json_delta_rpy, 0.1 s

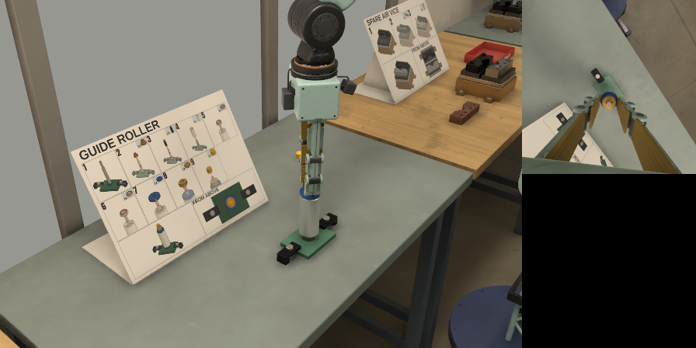R 680 -403 170, 0 0 -100, 70 72 0, 42. Camera 1548 197 816, -65 -56 -52, -64 77 -1

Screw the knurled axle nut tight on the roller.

{"arm": {"grip": 0.01}}
